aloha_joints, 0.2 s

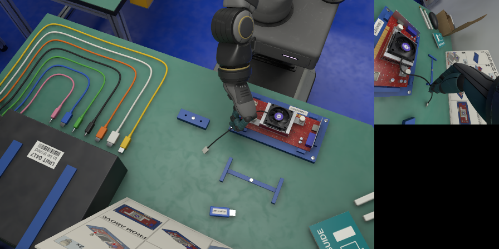R joints 3 5 6 111 33 30 -78, 513 67 73, 24 -20 -95, 64 77 0, 0, tips 13 35 106, 14 45 106, 5 37 56. Torso joints 383. Base. Camera 845 165 801, -36 -24 -90, -41 91 -8
[0.054, 0.086, 0.098, 1.942, 0.572, 0.527, -1.354, 0.00, 0.013, 0.035, 0.106, 0.014, 0.045, 0.106, 0.005, 0.037, 0.056, 0.383, 0.000, 0.000, 0.000]

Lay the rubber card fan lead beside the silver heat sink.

[0.058, 0.100, 0.097, 1.933, 0.579, 0.526, -1.365, 0.00, 0.013, 0.045, 0.103, 0.015, 0.035, 0.103, 0.005, 0.037, 0.056, 0.383, 0.000, 0.000, 0.000]
